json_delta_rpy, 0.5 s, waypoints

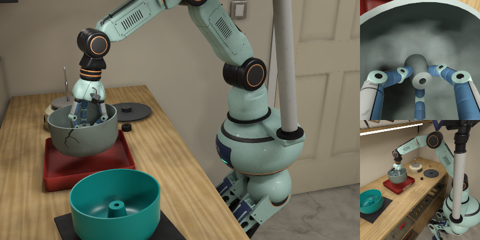R 544 157 123, 18 4 -98, 91 -39 15, 30, tips 0 -22 146, 20 12 146, -21 12 146. Base. Camera 568 1246 585, -26 -89 -38, -96 28 0

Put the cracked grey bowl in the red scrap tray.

{"arm": {"position": {"x": 0.2, "y": 0.6, "z": -18.8}, "rotation": {"roll": 0.5, "pitch": -1.7, "yaw": 0.0}, "grip": 0.11, "thumb": {"thumb_x": 0.0, "thumb_y": 19.6, "thumb_z": -9.0}, "index": {"index_x": -24.5, "index_y": -14.0, "index_z": -13.8}, "middle": {"middle_x": 24.1, "middle_y": -14.0, "middle_z": -14.0}}, "base": {"forward": -0.1, "left": 0.0, "turn_left": 0.0}}
